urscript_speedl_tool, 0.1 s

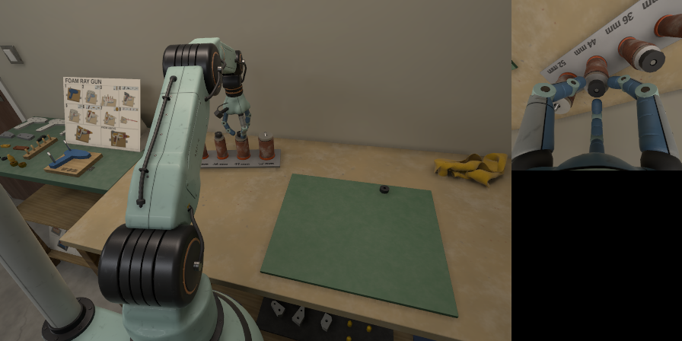R -106 541 920, 1 100 1, -39 0 92, 38, tips 0 -27 146, 23 13 147, -23 14 146. Base. Camera 664, -6 62 78, 100 9 0

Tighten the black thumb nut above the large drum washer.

speedl(in_tool([0.000, 0.000, 0.000, 0.05, 0.02, -2.03]), a=5)
rq_move(186)
set_thumb([0.000, 0.000, 0.000])
set_index([0.000, 0.000, 0.000])
set_middle([0.000, 0.000, 0.000])
set_base([0.000, 0.000, 0.00])
